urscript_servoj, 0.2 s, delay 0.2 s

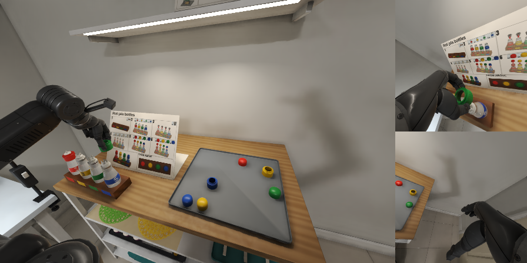R joints 123 35 -60 97 83 -115 58, 447 -157 408, 0 0 -100, 100 0 0, 96, tips 15 -12 123, 21 106 124, 4 106 125, -13 107 122, -28 104 102. L joints 88 120 -57 111 74 -89 49, 235 646 229, 0 0 -100, -50 -87 0, 37, tips 15 -21 124, 24 -73 125, 7 -74 125, -10 -43 56, -22 -41 51. Torso joints 219. Base. Camera 121 61 512, 65 58 -49, 63 -77 -7
servoj([2.1396, 0.6131, -1.0412, 1.6942, 1.4548, -2.0021, 1.0157]) # right
rq_move(0) # right
set_thumb([0.015, -0.012, 0.123]) # right
set_index([0.021, 0.106, 0.124]) # right
set_middle([0.004, 0.106, 0.125]) # right
set_ring([-0.013, 0.107, 0.122]) # right
set_little([-0.028, 0.104, 0.102]) # right
servoj([1.5338, 2.0982, -0.9980, 1.9307, 1.2994, -1.5466, 0.8584]) # left
rq_move(156) # left
set_thumb([0.015, -0.021, 0.124]) # left
set_index([0.024, -0.073, 0.125]) # left
set_middle([0.007, -0.074, 0.125]) # left
set_ring([-0.010, -0.043, 0.056]) # left
set_little([-0.022, -0.041, 0.051]) # left
set_torso([0.219])
set_base([0.000, 0.000, 0.0000])

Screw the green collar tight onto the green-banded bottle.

servoj([2.1411, 0.6129, -1.0407, 1.6935, 1.4551, -2.0031, 1.0152]) # right
servoj([1.5404, 2.1498, -1.0768, 1.7586, 1.2144, -1.5144, 0.8576]) # left
rq_move(194) # left
set_thumb([0.017, -0.049, 0.116]) # left
set_index([0.022, -0.059, 0.122]) # left
set_middle([0.006, -0.060, 0.120]) # left
set_little([-0.021, -0.041, 0.051]) # left
set_base([0.000, 0.000, 0.0001])
